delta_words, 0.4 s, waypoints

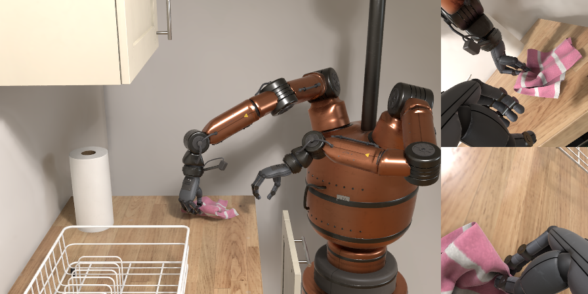R -82 754 1572, 21 93 31, -49 37 -79, 1, tips 12 24 104, 18 37 104, 6 38 106, -10 38 102. L 119 701 1571, -26 96 -4, 96 26 13, 24, tips 12 -21 104, 18 -58 106, 3 -58 105, -10 -58 102. Camera 1694, 0 33 94, 100 1 0

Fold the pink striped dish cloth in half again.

R left 17 near 12 tipnear 4 cw 13 tipleft 3 close 1t503521493i497490495m499494497r500500500 L left 6 away 20 tipaway 1 ccw 4 tipright 6 open 9t500504501i500495500m500495500r500495500
